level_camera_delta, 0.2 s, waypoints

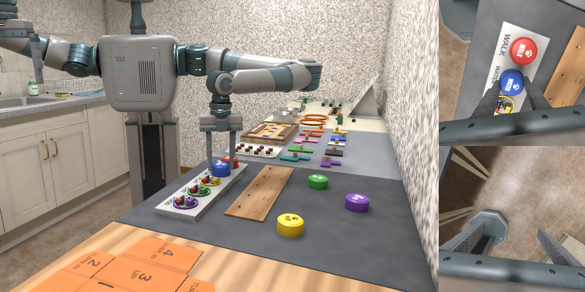R -601 71 975, 0 100 0, -100 0 0, 128. L 3 342 973, 0 100 0, 100 0 8, 56. Base. Camera 387, 0 27 96, 100 0 0

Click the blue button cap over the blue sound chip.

R500500500 L499515500499499500490 B500500500
